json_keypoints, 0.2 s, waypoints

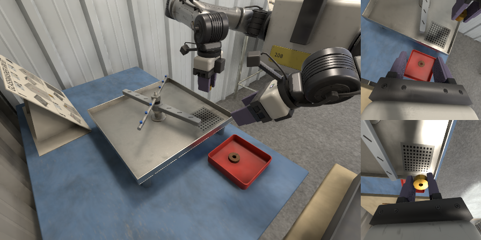R 496 -95 207, 0 0 -100, -96 -28 0, 29. L 553 87 232, 18 -68 -71, -97 -26 0, 60. Camera 895 267 506, -47 -60 -64, -77 63 -3
{"right": {"points": [496.3, -95.7, 327.3, 519.9, -88.3, 207.4, 473.0, -101.9, 207.2]}, "left": {"points": [530.6, 168.7, 317.6, 513.7, 76.8, 232.3, 591.3, 97.4, 232.5]}}

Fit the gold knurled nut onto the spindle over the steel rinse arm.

{"right": {"points": [528.2, -121.6, 340.3, 544.6, -113.3, 220.3, 511.8, -128.8, 220.2]}, "left": {"points": [530.8, 168.6, 317.4, 513.8, 76.6, 232.1, 591.5, 97.2, 232.3]}}
